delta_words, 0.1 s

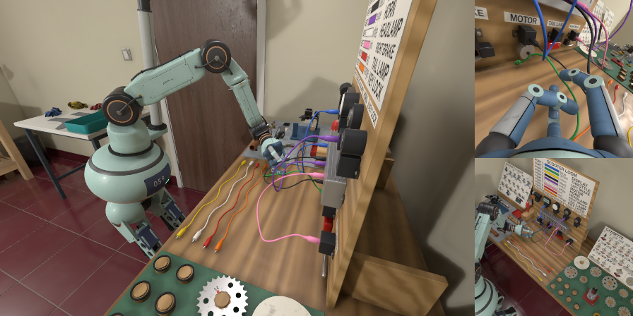R 157 397 646, 30 21 -93, -95 17 -27, 29, tips 0 29 102, 17 9 147, -17 10 147. Base. Camera 1305, -2 48 88, 100 4 0

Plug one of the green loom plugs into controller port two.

R near 1 tipaway 0t500500499i500500500m500500500
